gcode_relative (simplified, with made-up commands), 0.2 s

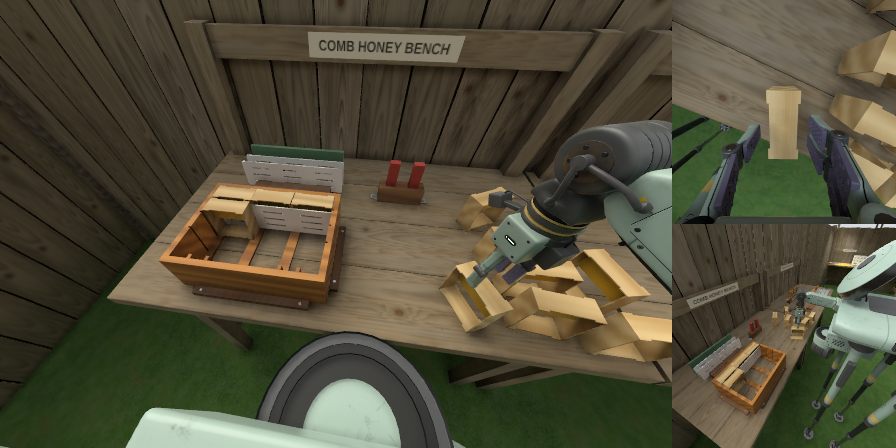R 476 -245 144, 0 0 -100, 41 -91 0, 59. Base. Head 8 49. Camera 233 11 519, 65 9 -75, 14 -99 0

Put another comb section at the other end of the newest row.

G91 G1 X-0.1 Y0.3 Z-21.8 A0.0 B0.0 C-0.5 S59.3
